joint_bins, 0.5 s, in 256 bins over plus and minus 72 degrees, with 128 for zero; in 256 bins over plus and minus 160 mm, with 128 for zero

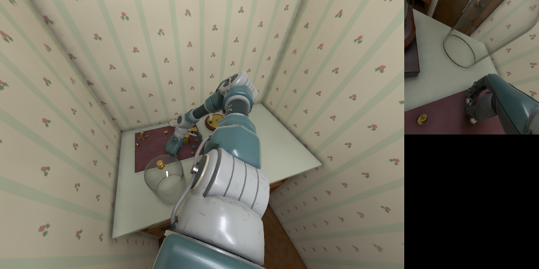R joints 23 88 -68 87 147 -42 -123, 350 -438 25, 17 -4 -99, 25 97 0, 12, tips 14 31 124, 24 58 126, 6 58 125, -10 40 61, -20 39 55. Torso joints 815. Base. Head -73 49. Camera 75 -81 694, 20 -63 -75, -95 -30 0

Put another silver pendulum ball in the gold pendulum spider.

134 126 133 124 118 121 142 0 128 128 128 128 128 128 128 128 128 127 129 125 127 129 126 128 128 128 128 128 128
